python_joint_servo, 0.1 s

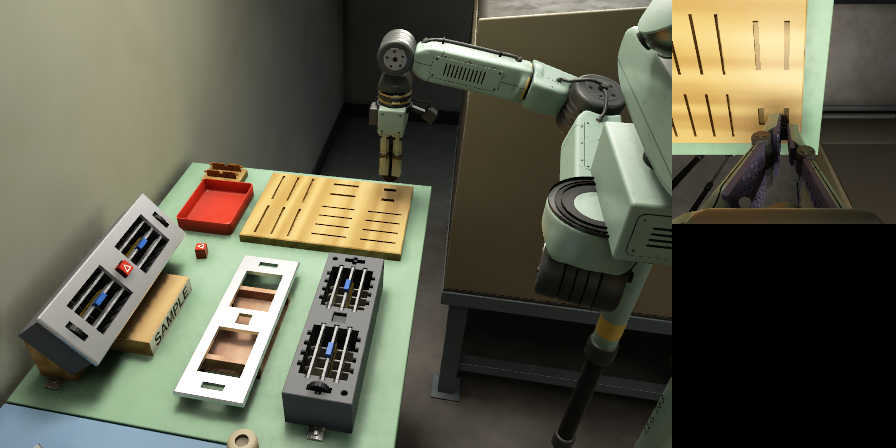R joints 102 101 -77 101 103 -100 1, 542 -378 63, 0 0 -100, 0 -100 0, 7. Torso joints 585. Base. Camera 428 666 706, 18 -78 -61, -98 -21 -2
arm.servo_j([1.777, 1.754, -1.349, 1.758, 1.798, -1.746, 0.026])
arm.gripper.move(0.007)
torso.move(0.585)
base.move(0.000, 0.000, 0.000)

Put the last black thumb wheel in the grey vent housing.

arm.servo_j([1.763, 1.816, -1.295, 1.777, 1.875, -1.780, 0.084])
arm.gripper.move(0.000)
torso.move(0.584)
